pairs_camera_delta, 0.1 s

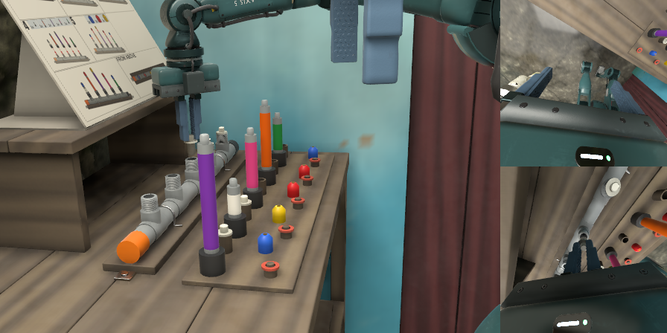R -109 -60 1009, 4 96 29, 88 -17 45, 11. L 79 -81 401, 4 96 29, -2 -29 96, 110. Base. Camera 365, -4 -96 -29

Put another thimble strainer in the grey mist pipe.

R: position x=+0 y=+3 z=+2 grip=-2 | base forward=+0 left=+0 turn_left=+0.0
